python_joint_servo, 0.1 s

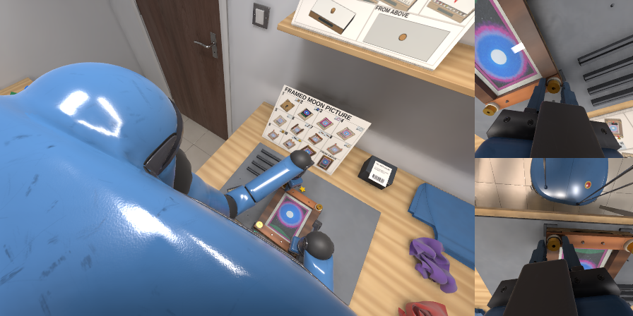R joints -35 -19 122 0 -103 -166, 273 -84 71, 0 0 -100, -35 94 0, 33. L joints -16 8 94 0 -102 166, 472 105 71, 0 0 -100, 49 87 0, 33. Torso joints 732. Base. Camera 80 46 862, 38 35 -86, 68 -74 0
right.servo_j([-0.603, -0.336, 2.127, -0.003, -1.789, -2.892])
right.gripper.move(0.033)
left.servo_j([-0.276, 0.147, 1.639, -0.001, -1.786, 2.904])
left.gripper.move(0.033)
torso.move(0.732)
base.move(0.000, 0.000, 0.000)

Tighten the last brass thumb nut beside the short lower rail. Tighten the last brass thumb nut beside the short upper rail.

right.servo_j([-0.602, -0.336, 2.126, -0.003, -1.789, -2.894])
right.gripper.move(0.017)
left.servo_j([-0.276, 0.147, 1.637, -0.001, -1.785, 2.897])
left.gripper.move(0.018)
